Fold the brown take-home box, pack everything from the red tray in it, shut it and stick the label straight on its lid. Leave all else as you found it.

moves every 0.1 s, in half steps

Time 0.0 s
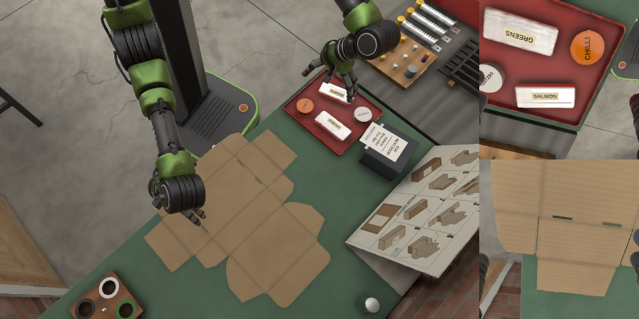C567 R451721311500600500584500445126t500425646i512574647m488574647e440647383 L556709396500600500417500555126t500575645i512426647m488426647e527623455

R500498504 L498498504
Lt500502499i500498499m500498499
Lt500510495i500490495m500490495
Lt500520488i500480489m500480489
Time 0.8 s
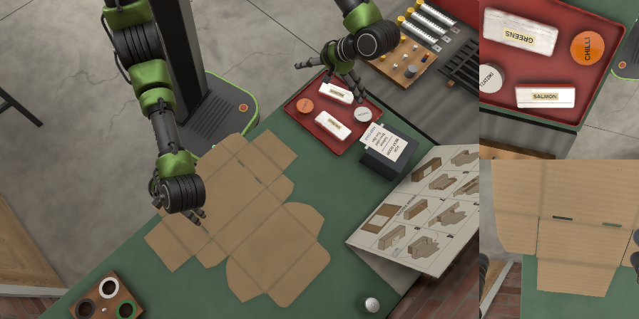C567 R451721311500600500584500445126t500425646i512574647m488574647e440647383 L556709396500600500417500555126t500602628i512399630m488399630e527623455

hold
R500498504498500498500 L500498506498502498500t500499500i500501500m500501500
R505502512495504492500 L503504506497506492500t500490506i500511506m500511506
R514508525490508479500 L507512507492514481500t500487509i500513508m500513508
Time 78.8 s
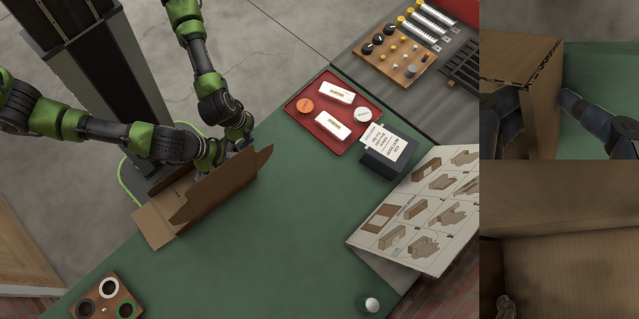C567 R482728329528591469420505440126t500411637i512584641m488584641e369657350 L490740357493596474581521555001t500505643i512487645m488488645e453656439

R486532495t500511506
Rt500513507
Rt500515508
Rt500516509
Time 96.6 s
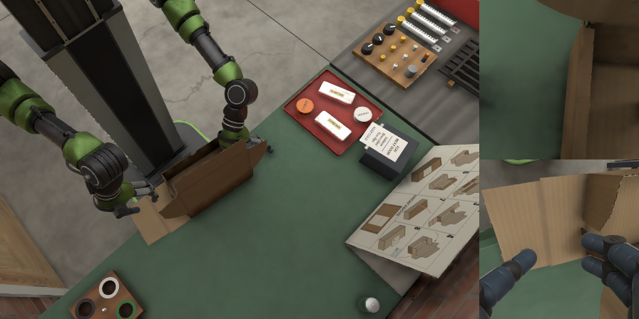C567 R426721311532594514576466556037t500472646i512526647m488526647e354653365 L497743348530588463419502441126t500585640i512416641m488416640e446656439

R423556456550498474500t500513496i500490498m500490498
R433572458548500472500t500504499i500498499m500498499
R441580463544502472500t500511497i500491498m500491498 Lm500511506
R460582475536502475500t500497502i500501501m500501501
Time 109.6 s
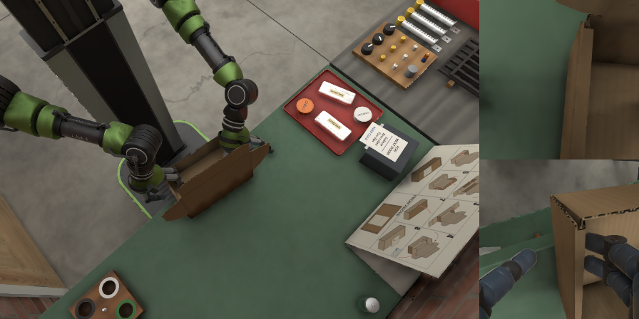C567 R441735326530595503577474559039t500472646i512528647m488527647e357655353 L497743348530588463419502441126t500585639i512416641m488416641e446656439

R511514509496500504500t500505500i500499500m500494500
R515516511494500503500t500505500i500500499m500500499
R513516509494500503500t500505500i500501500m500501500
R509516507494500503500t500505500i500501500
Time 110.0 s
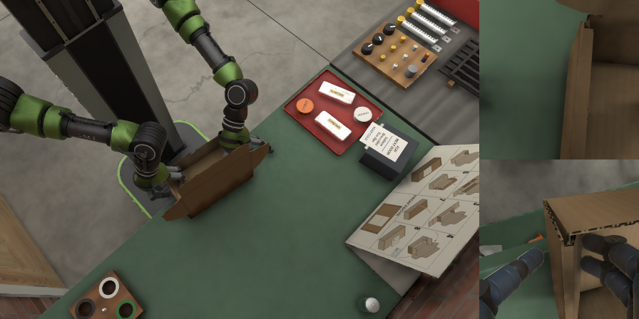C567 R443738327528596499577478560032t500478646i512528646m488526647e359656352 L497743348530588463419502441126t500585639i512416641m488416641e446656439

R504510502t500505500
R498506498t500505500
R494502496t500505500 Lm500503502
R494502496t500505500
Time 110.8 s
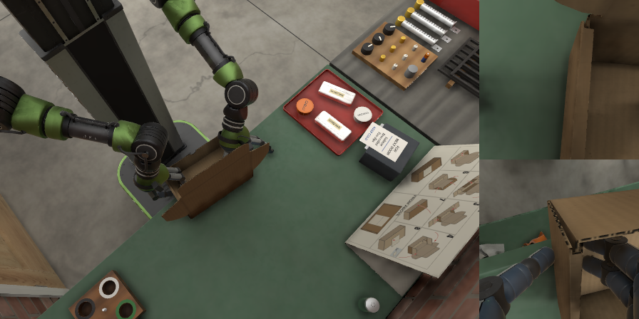C567 R442739327527596498577479560023t500488646i512529647m488527647e360656351 L497743348530588463419502441126t500585640i512416641m488416641e446656439

R500500500504498494500t500514492i500488497m500486496
R498502500507498491500t500522486i500480494m500479493
R498502498509496487500t500524485i500481493m500481493
R498500498509496485500t500523487i500484495m500483494
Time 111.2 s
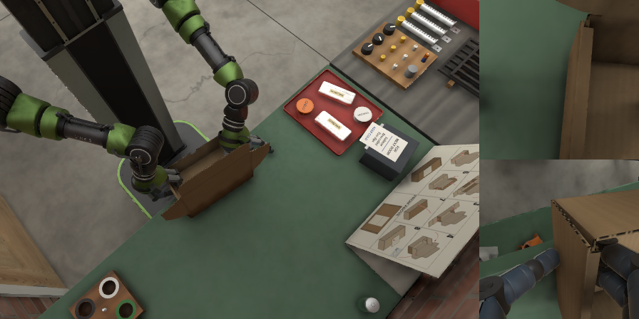C567 R442740326532595503575473560007t500494642i512519644m488518644e358655352 L497743348529588463419502441126t500585640i512416641m488416640e446656439

R498500498509498487500i500487496m500485495
R502498500507498489500t500518490i500490497
R502498500t500516492i500488497m500486496 Lm500503502
Ri500487496 Lt500498501
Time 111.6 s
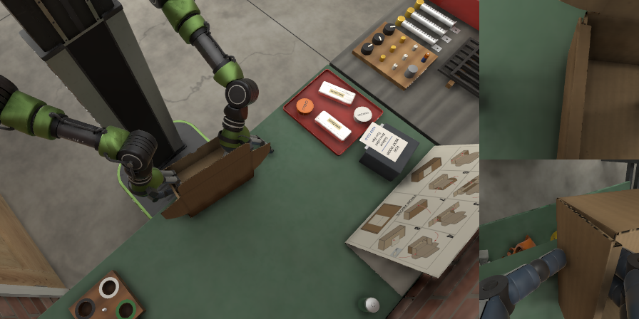C567 R441740326537593506573467560001t500498641i512517644m488516645e355655355 L497743348529588463419502441126t500584640i512416641m488416640e446656439

Rm500485494
Rt500518490i500486494m500484493
hold
Lt500499501m500504502
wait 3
R504498502500500500500 Lt500499500
R506498502498502502500t500517491i500485494m500483493
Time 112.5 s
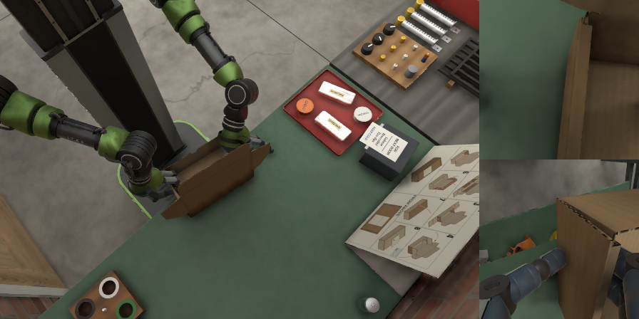C567 R441740326537593506573467560001t500499642i512517645m488516645e355655355 L497743348529588463419502441126t500585640i512416641m488416641e446656439

R506498504496502506500
R508496505493504509500
R507498507493504511500
R509498507493504511500
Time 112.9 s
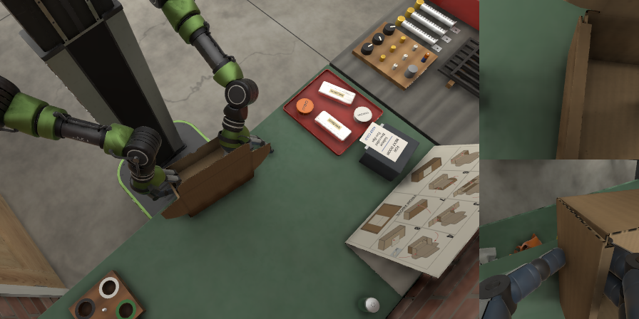C567 R441740327532595502576473559001t500498642i512516645m488515645e357655353 L497743348529588463419502441126t500584640i512416641m488416641e446656439

R509498507493504509500 L498506504
R507500507493504509500 L496498502
R508500505 L492474497502502502500
L485444489504504504500t500501500
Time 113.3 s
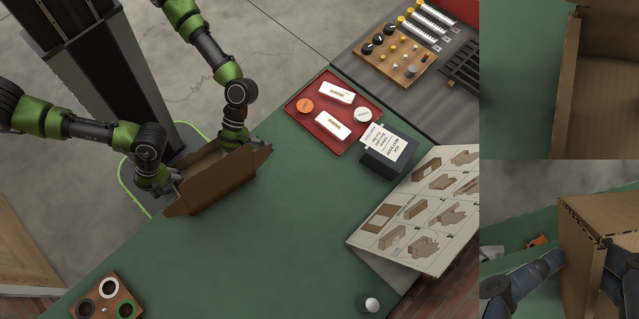C567 R443740327528596498578479559000t500498642i512516645m488515645e360656351 L496741348529589463419502441126t500584640i512416641m488419642e446656440

L472414476503504506500m500501500
L453402462505504508500m500498499
Ri500484493 L432410448
L415428435506502504500m500497499
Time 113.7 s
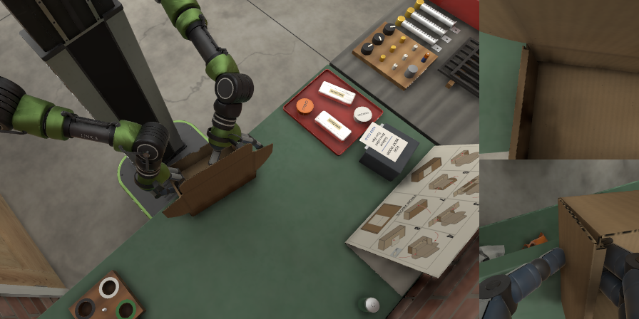C567 R443740327527596498578479559000t500498642i512516645m488515645e360656351 L488726341525591466418501443126t500585640i512416641m488417641e447655443

L404454426
L402476424
L413494437
L432504450
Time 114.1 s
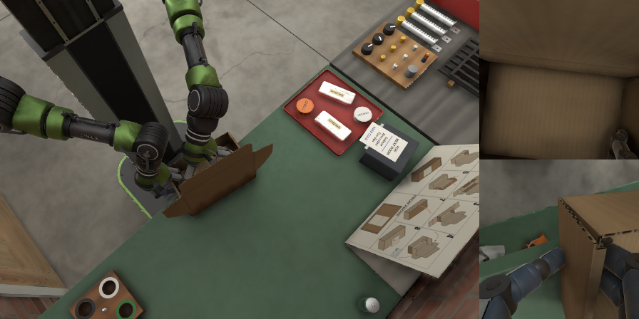C567 R443740327527596498578479559000t500498642i512516645m488515645e360656351 L473722329524591467418501443126t500585640i512416641m488416641e454656441

L456508472
hold
Rt500516491 L492502497
hold
hold
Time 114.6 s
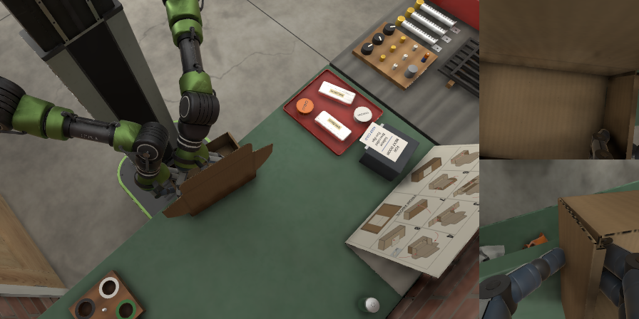C567 R443740327527596498578479559000t500498642i512516645m488515645e360656351 L469723326524591467418501443126t500585640i512416641m488416641e455657438

L504506502500502502500
L508514505
L511524507500504500500
L511530507
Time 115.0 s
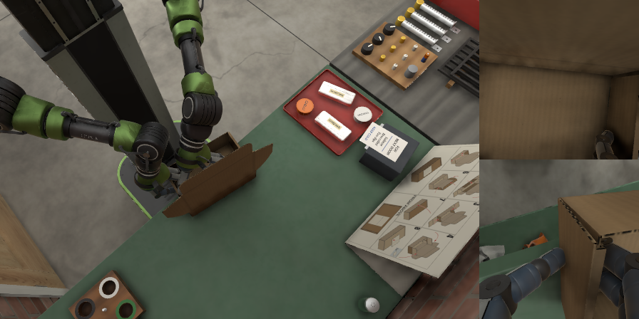C567 R443740327527596498578479559000t500498642i512516645m488515645e360656351 L470725327523591467417500444126t500585640i512416641m488416641e455657438

L509528507
L506522504
L503518506t500498501
Lt500496502
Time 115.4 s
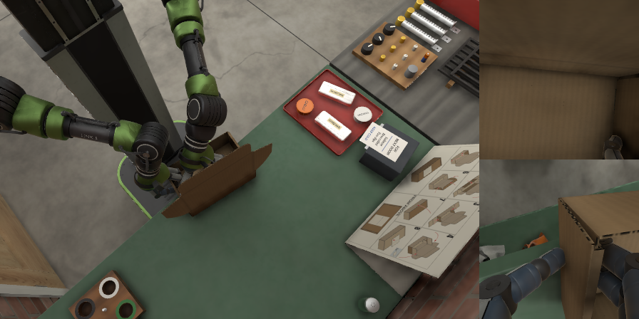C567 R443740327527596498578479559000t500498643i512516645m488515645e360656351 L472727327521591465417498445126t500589637i512416641m488416641e455657438

Lt500494503
L500512504t500493504
Rt500515492i500483492 Lt500492504
Lt500492505
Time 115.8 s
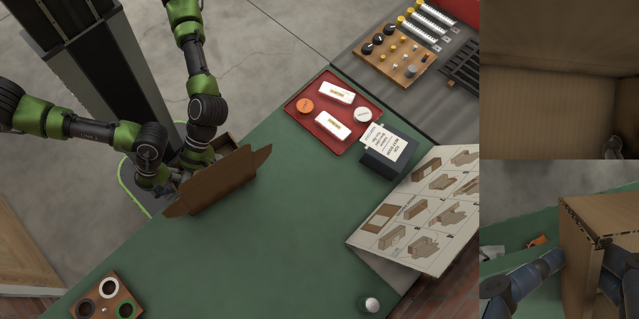C567 R443740327527596498578479558000t500498643i512516645m488515645e360656351 L472727327521591464417497445126t500589637i512416641m488416641e454657438

L502514506t500491505
L503520506t500491505
L505524508t500490506
L507530509t500489506
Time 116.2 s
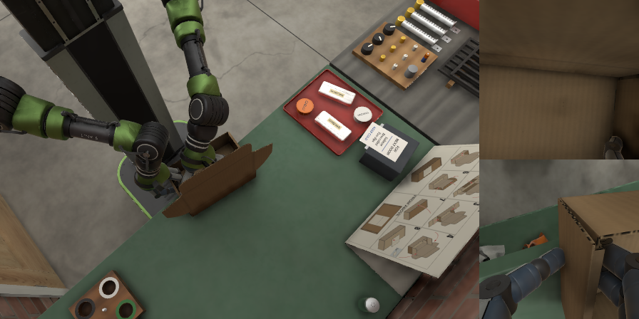C567 R443740327527596498578479558000t500498643i512516644m488515645e360656351 L472728327520591463417496445126t500589637i512416641m488416641e454657438

L507532511t500487507
Lt500485508
Lt500483509
Lt500482509
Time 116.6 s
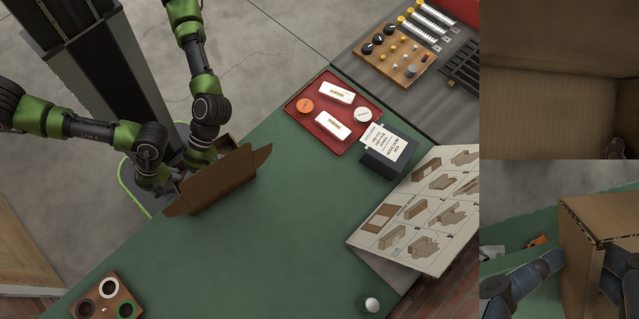C567 R443740327527596498578479558000t500498643i512516645m488515645e360656351 L472729327518591462417493445126t500591636i512416641m488416641e454657438

Lt500481510
L503524508511500489500t500480510
Lt500479510
Lt500478511
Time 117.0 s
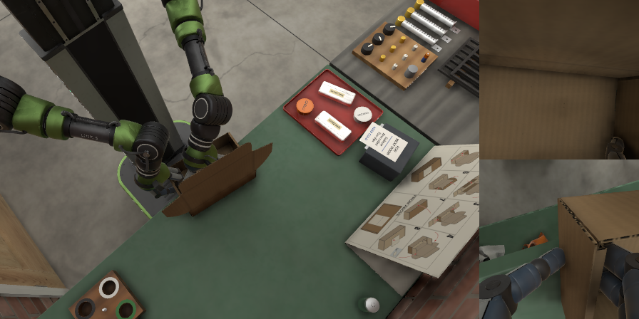C567 R443740328527596498578479558000t500498643i512516645m488515645e360656351 L472729327518591461417493445126t500590636i512416641m488416641e454657438

Lt500477511
Lt500476511
L503526508t500476511
Lt500475511
Lt500474511
R498500500500500502500t500514493i500482491
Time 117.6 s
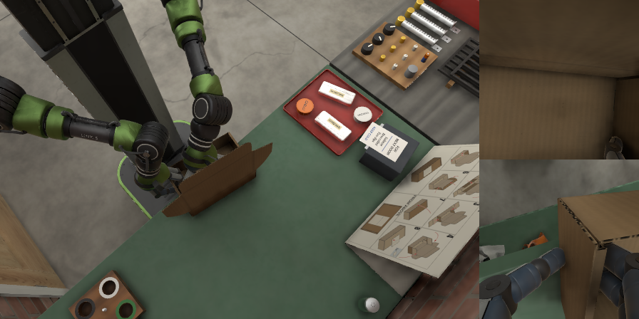C567 R443740328527596498578479558001t500498643i512516645m488515645e360656351 L472729327517590461417492445126t500588637i512416641m488416641e454657438

Lt500473512
R498502502498500504500
R500504502498500504500 Lt500473512
R500504502498502506500 Lt500473511
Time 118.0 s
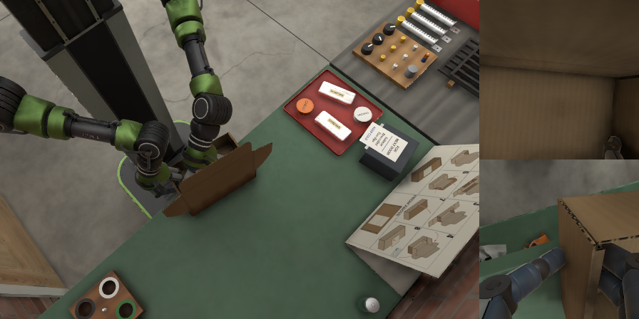C567 R443740328526597497579481559000t500498643i512516644m488515645e361656351 L472728327517590461417492445126t500587639i512416641m488416641e454657438

R500506502498502506500 Lt500473511
R500506502498500506500
R500506502498500504500 Lt500473511
hold
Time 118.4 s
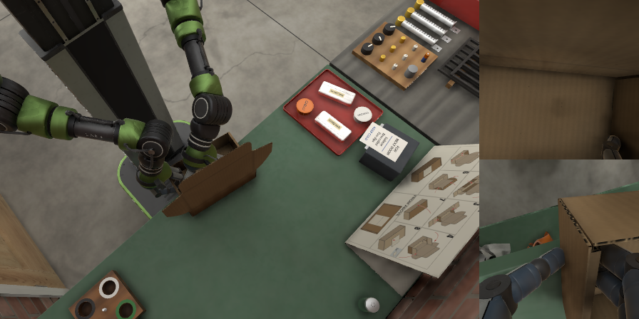C567 R443740328524597495580484558000t500498643i512516644m488515645e363656350 L472728327517590461417492445126t500586639i512416641m488416641e454657438

Lt500472511
Lt500472510
hold
hold
hold
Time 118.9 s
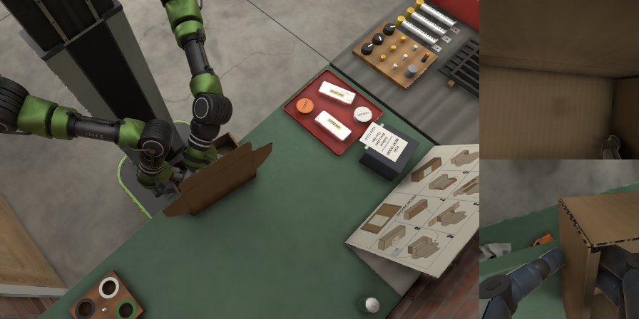C567 R443740328523597494580484558000t500498643i512516644m488515645e363656350 L472728327517590461417492445126t500582641i512416641m488416641e454657438

R500504500t500511495i500484492m500485493 Lt500494503i500507505m500509506
Rt500508497i500487494m500488495 Lt500501500i500512506m500514506
R500502500t500506498i500490495m500491496 L505528508t500502499i500513505m500515505
R500500500t500505498i500492496m500493497 L502522506t500499501i500513503m500515502
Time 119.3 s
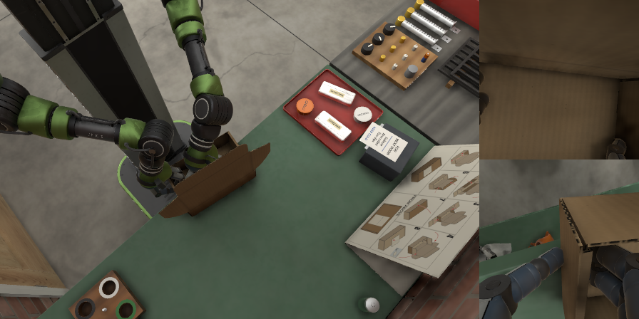C567 R443740328523597495580484558001t500497644i512516644m488515645e363656350 L473729327518591462417493444126t500592635i512428646m488430647e454657438

Rt500504499i500494498m500495498 L498508506t500496502i500512501m500512500
Ri500495498m500496498 L498490506t500494503i500512500m500511499
R502500500t500504499i500496499m500497499 L507470515t500506495i500511499m500511499
R502500498i500496499 L520452528507504491500i500509500m500505500
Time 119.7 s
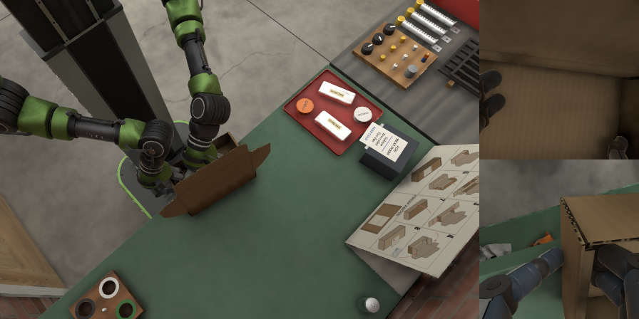C567 R443740328523597495580484558003t500497644i512517645m488516645e363657350 L473727329521591465417498444126t500594634i512443647m488445646e454657439

R507500491500498500500t500503499i500496499 L542438552505506492500t500508494i500505500m500504500
R512500481500496500500i500495498m500494498 L558436573503506492500t500492505i500501500
R523500466500492500500 L573442594501508492500t500487509i500502501m500505501
R534500449500488500500 L578448605499512492500t500494504i500501500m500501500
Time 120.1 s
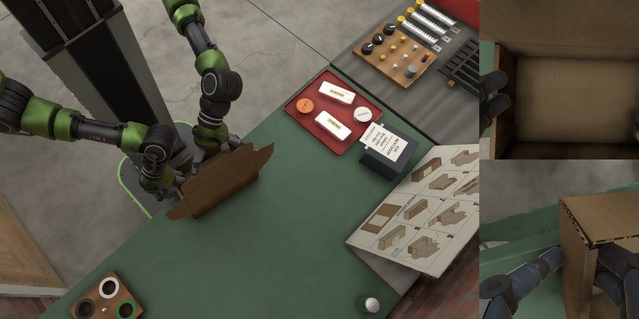C567 R445740324523597496578484560003t500497644i512517645m488516645e365657350 L483717341523591465415501448125t500589637i512446647m488448647e449655445

R541500435500486500500 L583454607501524486500t500491506
R546500430500484500500i500496499 L584460605506540480500t500488508
R548500426498484500500m500495499 L586468597513562469500
R548500428498484500500 L585476591517580459500t500488505
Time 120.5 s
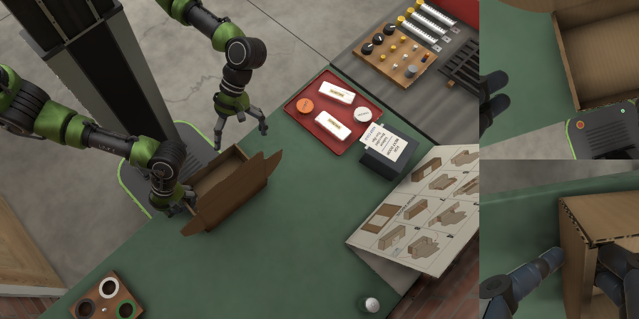C567 R453739312523597498572484567003t500497644i512517645m488517646e373658350 L497710358525589461405514471114t500578644i512447647m488447646e438653445

R541500435498488500500 L585482585520592451500t500487502
R534500449498490500500 L580486581522594452500t500489501
R521500466 L567488568522580458500t500488500
R512500481498496500500 L550490552519562467500t500488500
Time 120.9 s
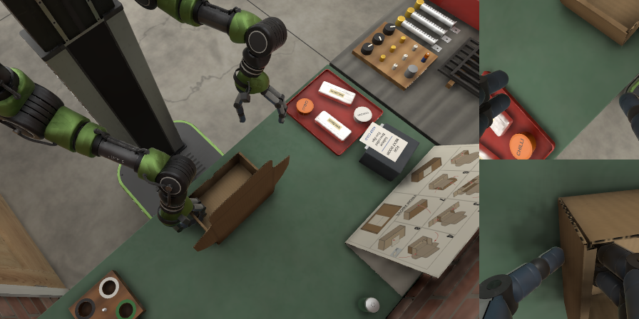C567 R459739304523597499568485571003t500497644i512517645m488517646e381658347 L510708371527586458411539522099t500563646i512447647m488447646e438655438

R503500492500498500500 L531492533514538481500
L515496517509520491500t500498501i500503500m500503500
L503498506504508496500t500498500i500501500m500499500
Lt500497500i500501500m500501500
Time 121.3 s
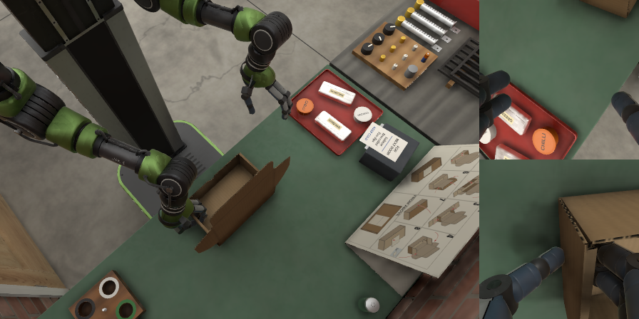C567 R459739303523597499568485572003t500497644i512517645m488517646e382658347 L513707374527587458417543535092t500557646i512448647m488448646e439655436

Lt500493500i500503500m500503500
Lt500498500i500499500m500499500
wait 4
R498502502
hold
hold
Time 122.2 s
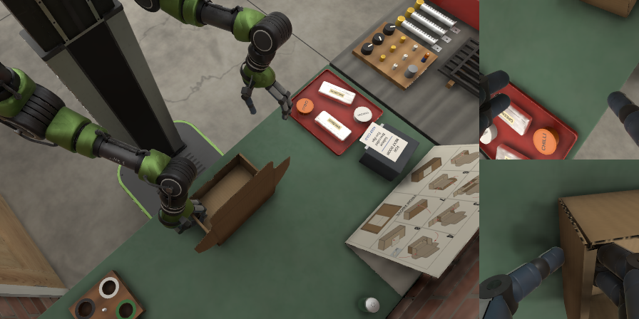C567 R459740303523597499568485572003t500497644i512517645m488517646e382658347 L513707374527587458417543535090t500554646i512447647m488447647e439655436

Rt500502499i500498499m500497499 L510502503503510492500t500493500i500508500m500509500
Rt500501500i500500501m500500501 L524506506505524482500t500499500i500501500m500501500
Rt500498500i500502500m500502500 L547510510512546471500t500496500i500504500m500504500
R498498502t500497500i500503500m500503500 L567514514523566464500t500496500i500505500m500505500
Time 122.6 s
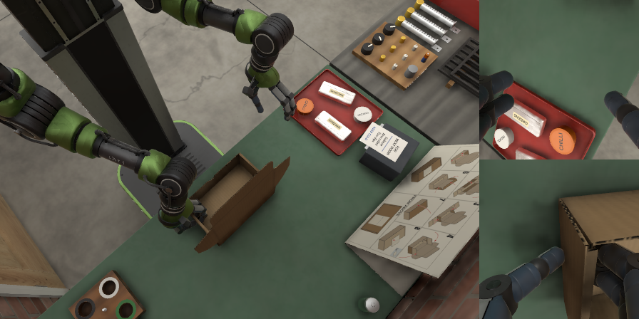C567 R459740303523597499568484572005t500496644i512519645m488518646e382658347 L518708374530585457429550550082t500550646i512451647m488451647e440655436

R498486502500500498500t500496500i500504500m500504500 L583516517537584463500t500496500i500505500m500505500
R498466502498502498500t500489500i500507500m500506500 L593518518549594468500t500496500i500505500m500505500
R494436500496502498500t500486501i500505501m500504500 L597516518556600475500t500496500i500504500m500503500
R491410493494502498500t500488501i500502501m500501500 L599516516560602483500t500500499i500501500m500501500
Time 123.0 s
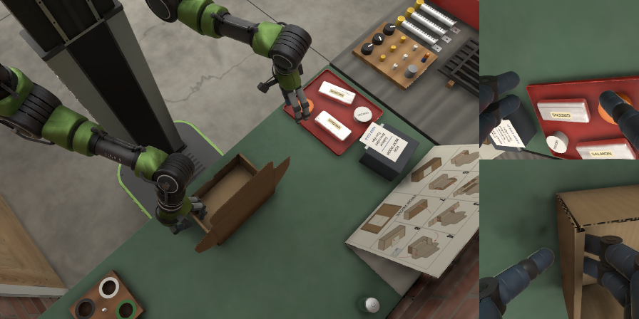C567 R459733303524597498568485571022t500484645i512525646m488523646e380658348 L534712377524591465475540588071t500545646i512457647m488457647e451657430

R482394478494496498500t500492501i500498501m500497500 L597520516555604486500t500496500i500503500m500504500
R469392463492490499500i500495500 L599526518551606488500t500498500i500501500m500501500
R455396438492482501500i500496500 L599534518545608488500t500497500i500503500m500502500
R444404421490472503500 L595540518539608489500t500499500i500500499m500499500
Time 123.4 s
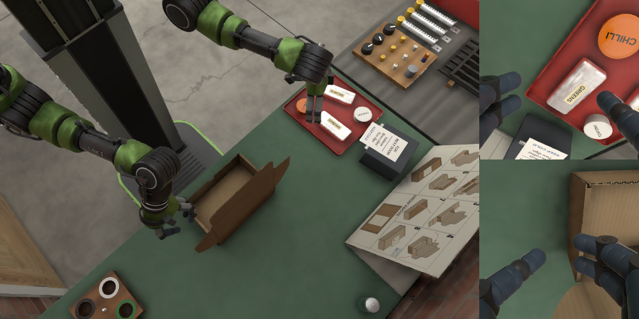C567 R454716296525597496563487576024t500479645i512521646m488520646e374658350 L550717381513597481535513593068t500543646i512459647m488458647e463658422

R447406411488458505500 L581538515531594491500i500499500
R457406412485444509500 L563534513525574494500i500499500
R473404417483430513500 L539522509514548495500
R484402422481420514500
